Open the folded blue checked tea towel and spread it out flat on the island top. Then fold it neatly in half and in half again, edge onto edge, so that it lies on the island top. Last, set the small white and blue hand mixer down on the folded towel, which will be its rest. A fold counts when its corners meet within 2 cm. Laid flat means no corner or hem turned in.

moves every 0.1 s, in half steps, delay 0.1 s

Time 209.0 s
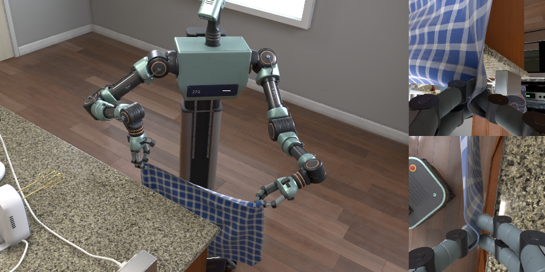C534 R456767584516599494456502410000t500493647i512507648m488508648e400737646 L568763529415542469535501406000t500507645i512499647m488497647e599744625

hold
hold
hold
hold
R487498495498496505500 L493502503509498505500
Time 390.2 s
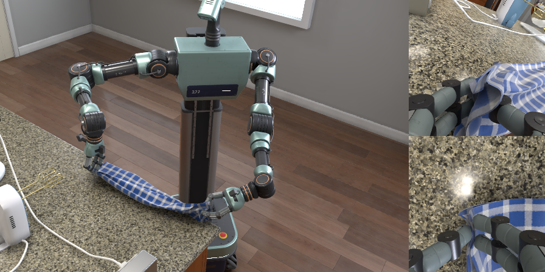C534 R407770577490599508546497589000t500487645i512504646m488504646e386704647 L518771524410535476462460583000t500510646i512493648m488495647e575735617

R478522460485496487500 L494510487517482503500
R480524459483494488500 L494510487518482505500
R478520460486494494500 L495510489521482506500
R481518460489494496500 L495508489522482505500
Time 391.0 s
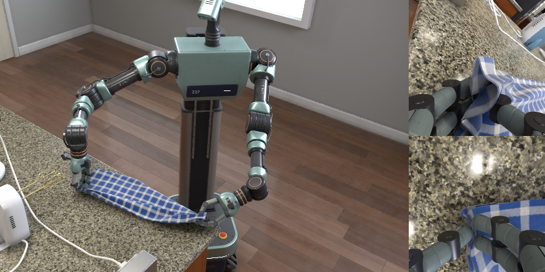C534 R399779559499600494538506592000t500487645i512504646m488504646e394726643 L515776518414538465448437557000t500509646i512493648m488495647e572733616

hold
hold
hold
hold
R503496501
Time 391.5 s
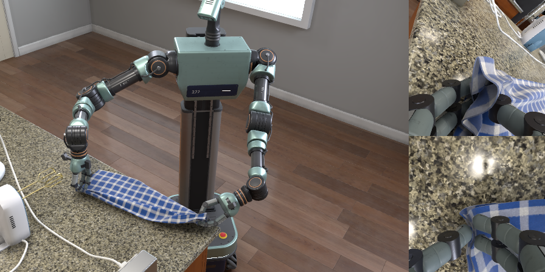C534 R399779559499600494538506592000t500487645i512504646m488504646e395727643 L515776518414538465448436557000t500509646i512493648m488495647e572732615

R503496501
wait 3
Rt500510496i500494497m500493497 Lt500487493i500512494m500509495
Rt500502498i500504499m500504499 Lt500498497i500501497m500499498
Rt500492500i500515500m500515500 Lt500510499i500489498m500487499
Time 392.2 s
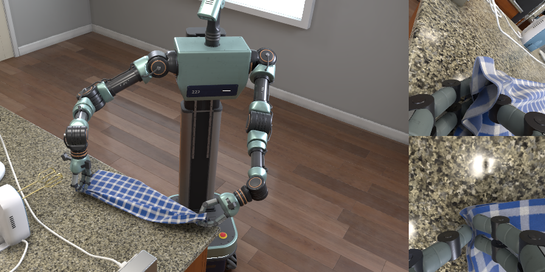C534 R399779559499600494538506592000t500487645i512504646m488504646e395727642 L515776518414538465448436557000t500509646i512493648m488495647e572732615

Rt500489501i500518501m500518501 Lt500514500i500484499m500483500
Rt500489501i500516501m500516501 Lt500514500i500484500m500484500
Ri500508501m500508501 Lt500508500i500491500m500491500
Rt500498500m500503500 Lt500503500i500497500m500497500
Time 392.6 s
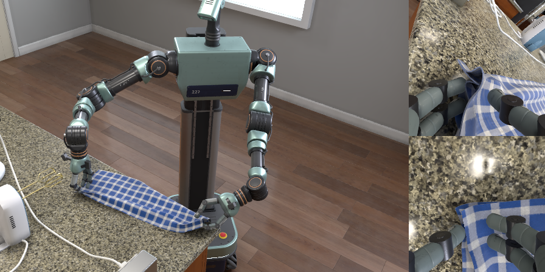C534 R399778559499600494538506592025t500478645i512520646m488520647e395727642 L515776518414538465448436557024t500522645i512480647m488480647e572732615

hold
hold
L501494506
R498498496 L505492502499498498500
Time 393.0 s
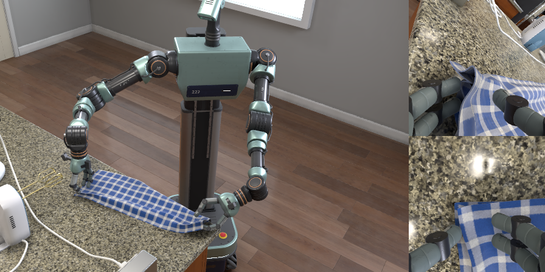C534 R399778559499600494538506592030t500476645i512523647m488523647e395727642 L515776518414538465448436557030t500525645i512477646m488477646e572732615

R493496486496500500500 L514490497496496495500
R493492481493502499500 L526490490494496496500
R494486483 L533490486494494496500
R496480487 L540488485493494495500
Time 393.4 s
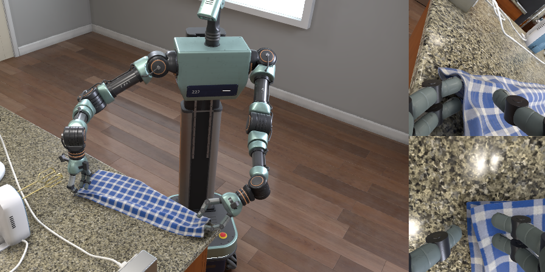C534 R397778556499600491539509592030t500476645i512523647m488523647e396729641 L519775516416539462445439557030t500525645i512477646m488477646e573733616

R498474492498500501500 L543492488493494495500
R502472499 L541486489
R503470505501500502500 L540482492496498497500
R502468508 L541478493496498497500
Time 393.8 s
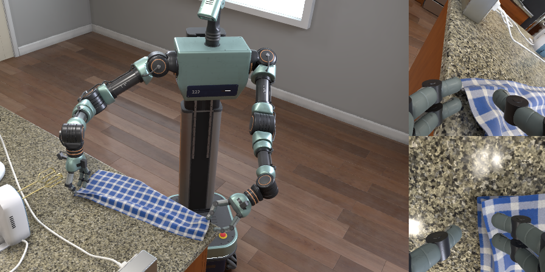C534 R397773554499600490539509592030t500476645i512523647m488523647e397728638 L527773512419540458442443558030t500525645i512477646m488477646e576733616

R502468508503498501500 L541480498496500497500
R504472513 L540478505497504499500
R509478518504500500500 L541476511498506501500
R509482527507500501500 L536476518499510503500
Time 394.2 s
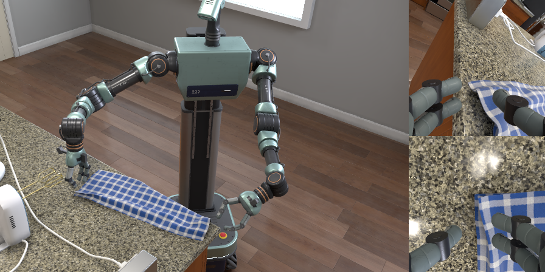C534 R397767555498600492538508592030t500476645i512523647m488523647e396726638 L536769511419541458441445560030t500525645i512477646m488477646e580733615

R510484531509498500500 L531476523499512503500
R509490527509498500500 L523480520
R503494516 L512490512500504500500
hold
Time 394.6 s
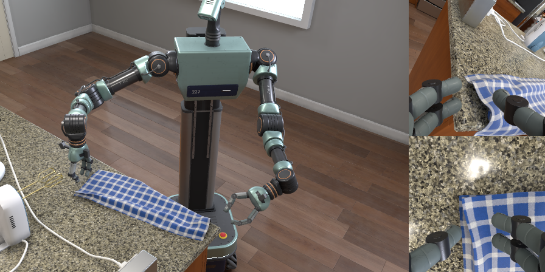C534 R399765560498600498537502593030t500476645i512523647m488523647e394723639 L542765515416539462446445563030t500525645i512477646m488477646e584734616

hold
hold
hold
L502504504510494506500
